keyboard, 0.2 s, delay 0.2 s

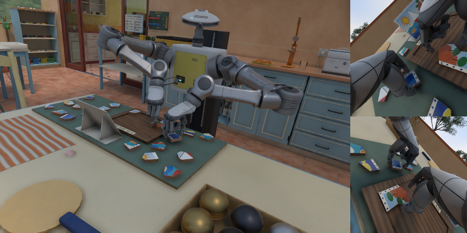R -50 391 915, -1 100 -3, -5 -3 -100, 35, tips 13 15 134, 16 86 135, 7 47 80, -11 43 71. L 23 404 802, -2 100 -1, 89 2 47, 30, tips 13 -16 134, 16 -76 135, 7 -47 75, -11 -44 66. Base. Camera 444, 3 37 93, 100 -8 0

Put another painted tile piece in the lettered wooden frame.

R> a37 r17 w2 e9 z6 L> a1 r12 q2 x15 middle 0 0 -2 ring 0 -1 -2
